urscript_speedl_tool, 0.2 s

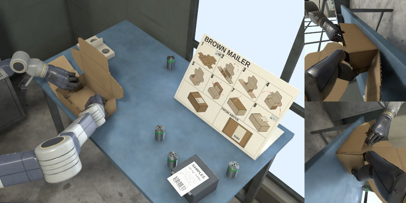R -189 1020 857, 46 77 45, -69 0 72, 3, tips 17 43 122, 22 62 123, 7 62 123, -10 44 56, -22 42 51. L -323 1004 1004, 56 61 56, -70 -2 72, 2, tips 14 -37 123, 23 -54 125, 7 -54 126, -10 -43 56, -22 -41 51. Base. Camera 1864, 0 75 67, 100 0 0

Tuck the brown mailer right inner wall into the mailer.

speedl(in_tool([0.000, 0.000, 0.000, 0.01, 0.02, 0.01]), a=5) # right
rq_move(255) # right
set_thumb([0.000, 0.000, 0.000]) # right
set_index([0.000, 0.000, 0.000]) # right
set_middle([0.000, 0.000, 0.000]) # right
set_ring([0.000, 0.000, 0.000]) # right
set_little([0.000, 0.000, 0.000]) # right
speedl(in_tool([-0.009, -0.003, -0.021, -0.01, 0.65, 0.03]), a=5) # left
rq_move(223) # left
set_thumb([-0.001, 0.038, 0.006]) # left
set_index([-0.002, -0.037, 0.003]) # left
set_middle([0.000, -0.038, 0.000]) # left
set_ring([0.000, 0.006, 0.011]) # left
set_little([0.000, 0.000, 0.000]) # left
set_base([0.000, 0.000, 0.00])
